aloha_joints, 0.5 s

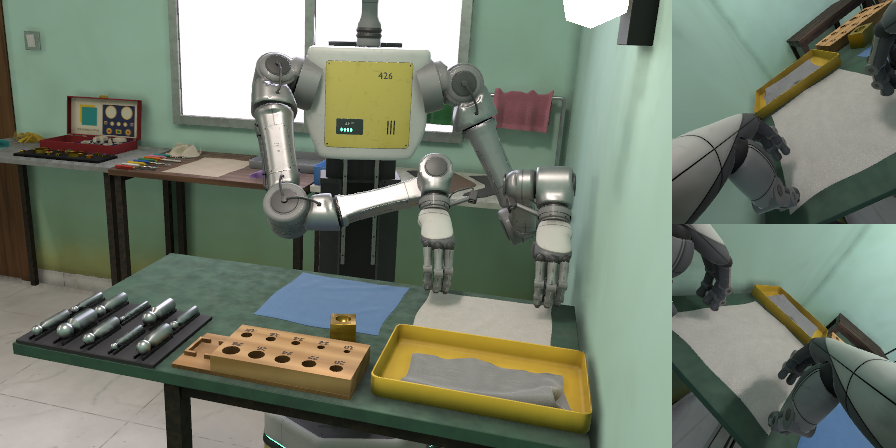R joints 45 2 -71 101 4 -107 89, 518 136 819, 4 -1 -100, 99 -10 4, 48, tips 13 19 134, 25 83 136, 6 83 135, -11 83 131. L joints 10 27 -5 119 27 -84 8, 581 328 818, 4 -1 -100, -97 23 -4, 48, tips 13 -19 134, 25 -83 136, 6 -83 135, -11 -83 131. Torso joints 699. Base. Camera 1780 -116 1303, -96 3 -28, 2 100 2
[0.178, 0.465, -0.079, 2.083, 0.474, -1.466, 0.140, 0.46, 0.013, -0.019, 0.134, 0.025, -0.083, 0.136, 0.006, -0.083, 0.135, -0.011, -0.083, 0.131, 0.792, 0.039, -1.239, 1.756, 0.064, -1.876, 1.547, 0.46, 0.013, 0.019, 0.134, 0.025, 0.083, 0.136, 0.006, 0.083, 0.135, -0.011, 0.083, 0.131, 0.699, 0.000, 0.000, 0.000]

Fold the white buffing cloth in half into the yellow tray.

[0.168, 0.459, -0.086, 2.075, 0.465, -1.450, 0.135, 0.46, 0.014, -0.020, 0.134, 0.025, -0.083, 0.136, 0.006, -0.082, 0.135, -0.011, -0.082, 0.131, 0.797, 0.040, -1.255, 1.735, 0.071, -1.853, 1.564, 0.46, 0.014, 0.018, 0.134, 0.025, 0.083, 0.136, 0.006, 0.083, 0.135, -0.011, 0.083, 0.131, 0.699, 0.000, 0.000, 0.000]
